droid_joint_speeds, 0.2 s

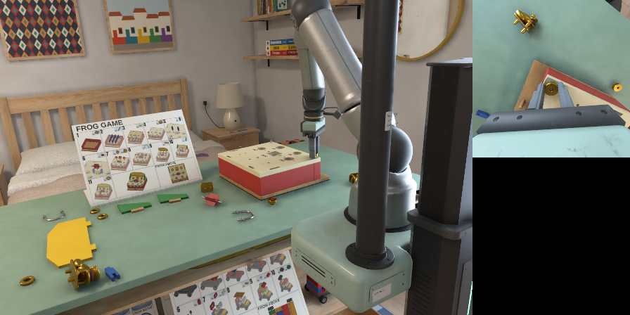R joints -13 31 -41 113 28 46 102, 477 -158 116, 0 0 -100, -55 84 0, 27. Torso joints 503. Base. Camera -510 645 502, 86 -43 -29, -46 -88 -7

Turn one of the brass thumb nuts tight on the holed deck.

[0.00, 0.00, 0.00, 0.00, 0.00, 0.00, 0.01, 0.66, 0.000, 0.000, 0.000, 0.00]
